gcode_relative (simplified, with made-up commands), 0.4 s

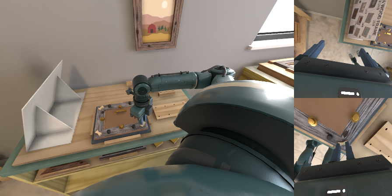R 337 -278 77, 0 0 -100, 23 -97 0, 16. L 596 253 414, 29 -19 -94, -56 -83 -1, 110. Base. Head -45 42. Camera 88 -59 523, 52 -53 -67, -71 -71 0

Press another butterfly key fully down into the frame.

T1 G91 G1 X18.1 Y31.7 Z7.8 A0.0 B-0.1 C-3.3 S16.0
